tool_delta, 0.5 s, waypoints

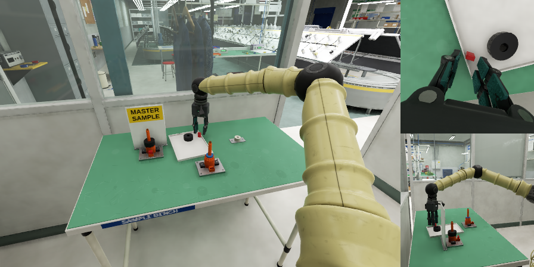R 1 488 848, -1 100 0, -97 -1 25, 36. Camera 531, 0 52 85, 100 0 0

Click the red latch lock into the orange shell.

R500500504500499501471
